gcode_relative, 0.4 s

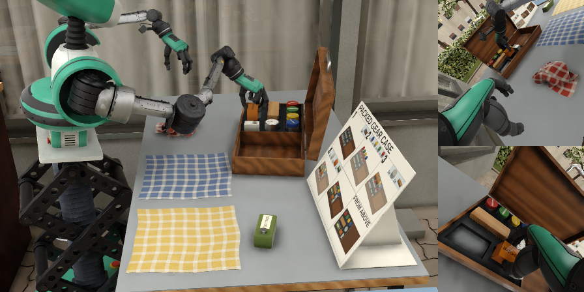R 628 -15 933, 0 0 -100, 90 -44 0, 33, tips 15 22 124, 23 70 125, 6 70 125, -10 43 56, -22 42 51. L 439 314 999, -1 0 -100, -63 77 0, 70, tips 15 -4 124, 24 -89 126, 7 -89 125, -10 -40 66, -22 -39 59. Base. Camera -50 -1663 1702, 28 84 -46, 94 -33 -3

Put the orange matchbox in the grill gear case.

T1 G91 G1 X0.5 Y-0.4 Z-6.6 A0.0 B0.0 C0.0 S18.5
T2 G91 G1 X0.0 Y0.0 Z0.0 A0.0 B0.0 C0.0 S70.1
